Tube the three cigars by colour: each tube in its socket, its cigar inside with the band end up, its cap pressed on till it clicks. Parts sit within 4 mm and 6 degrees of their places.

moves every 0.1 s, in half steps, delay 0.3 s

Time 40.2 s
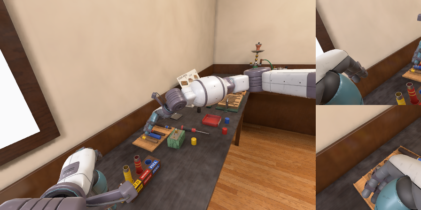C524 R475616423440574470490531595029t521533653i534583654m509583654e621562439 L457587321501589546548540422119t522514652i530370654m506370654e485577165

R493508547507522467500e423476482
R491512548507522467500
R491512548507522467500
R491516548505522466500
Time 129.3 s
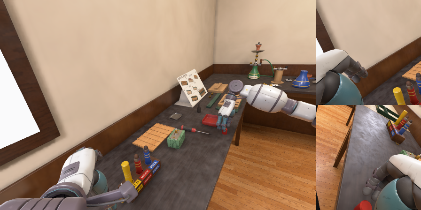C524 R594640454500600501419500441042t522527653i534589655m509589654e695609403 L457587321501589546548540422119t522514652i530370654m506370654e485577165

hold
hold
R500500500t500502500i500498500m500498500
Rt500506500i500494500m500495500
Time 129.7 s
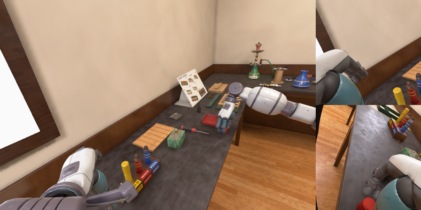C524 R594643454500600500419500441042t522527653i534589655m509589654e694611402 L457587321501589546548540422119t522514652i530370654m506370654e485577165

hold
Ri500494500m500495500
Rt500504500i500494500m500495500
Ri500494500m500495500
Rt500504500i500494500m500495500
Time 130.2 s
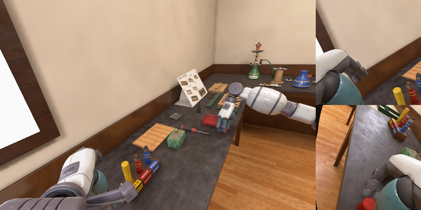C524 R594643454500600501419501441032t522532653i534584655m509585654e694611402 L457587321501589546548540422119t522514652i530370654m506370654e485577165

Rt500504500i500494500m500495500
Rt499500500i500499500m500499500
Rt500508498i499496498m499497498
Rt501516495i498493497m499494497
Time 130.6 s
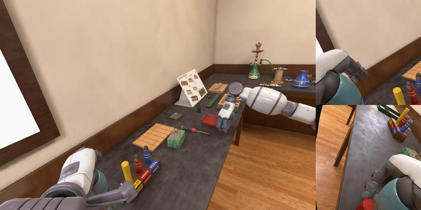C524 R594643454500600500419501441023t522535653i534577655m509579655e694611402 L457587321501589546548540422119t522514652i530370654m506370654e485577165

Rt502522493i498490496m499491496
Rt502520494
Ri499489497m500490497
hold
